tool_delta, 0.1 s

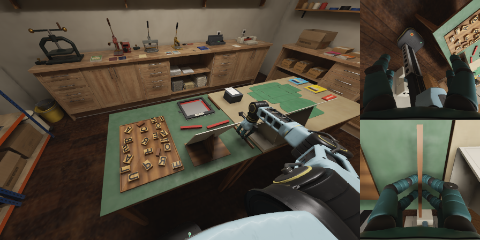R 402 606 484, 0 100 0, 94 0 33, 3, tips 19 -9 130, 19 10 130, -19 10 130, -19 -9 130. L -474 305 -89, 35 92 16, 28 -27 92, 112, tips 19 66 131, 19 -66 131, -19 -66 131, -19 66 131. Base. Camera 654, 0 70 71, 100 0 0

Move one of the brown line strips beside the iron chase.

R476495490500500500497t500508496i500487494m500487494r500513494 L500500500500500500500 B500500500
